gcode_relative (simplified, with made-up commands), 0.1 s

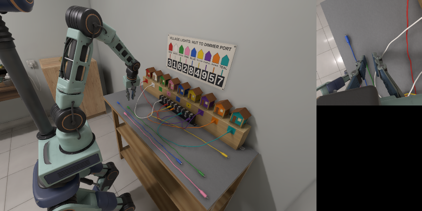R 421 267 84, 3 33 -94, 100 -8 0, 21. Base. Camera 51 -600 598, 49 69 -53, 82 -57 2

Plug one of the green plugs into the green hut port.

G91 G1 X-7.0 Y-1.5 Z-5.8 A-0.3 B0.0 C2.5 S20.7
